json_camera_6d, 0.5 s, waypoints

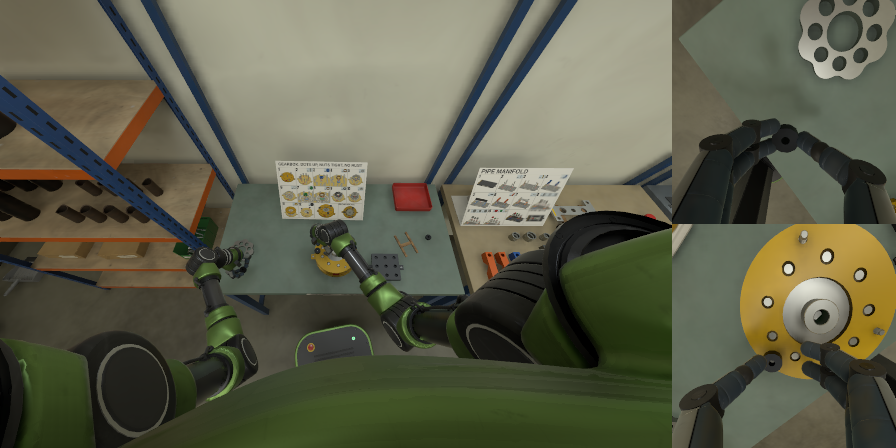R -59 100 972, 0 50 87, 76 56 -33, 35, tips 0 -27 146, 12 25 147, -12 26 147. L -397 192 949, -1 53 85, 59 -68 43, 16, tips 0 21 143, 12 -12 146, -12 -13 146. Base. Head -11 60. Camera 1828, 0 -50 -87
{"right": {"position": [-0.059, 0.100, 0.972], "rotation": [0.650, -0.659, 0.378, 0.760, 0.561, -0.328], "gripper": 0.035, "thumb": [0.000, -0.027, 0.146], "index": [0.012, 0.025, 0.147], "middle": [-0.012, 0.026, 0.147]}, "left": {"position": [-0.397, 0.192, 0.949], "rotation": [-0.809, -0.506, 0.298, 0.587, -0.684, 0.433], "gripper": 0.016, "thumb": [0.000, 0.021, 0.143], "index": [0.012, -0.012, 0.146], "middle": [-0.012, -0.013, 0.146]}, "base": [0.000, 0.000, 0.000], "head": [-0.186, 1.050]}

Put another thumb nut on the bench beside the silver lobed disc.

{"right": {"position": [-0.085, 0.102, 0.970], "rotation": [0.656, -0.652, 0.380, 0.755, 0.569, -0.326], "gripper": 0.035, "thumb": [0.000, -0.027, 0.146], "index": [0.012, 0.025, 0.147], "middle": [-0.012, 0.025, 0.147]}, "left": {"position": [-0.459, 0.230, 1.009], "rotation": [-0.828, -0.485, 0.280, 0.560, -0.697, 0.448], "gripper": 0.002, "thumb": [0.000, 0.000, 0.134], "index": [0.012, 0.007, 0.137], "middle": [-0.012, 0.006, 0.137]}, "base": [0.000, 0.000, 0.000], "head": [-0.186, 1.050]}
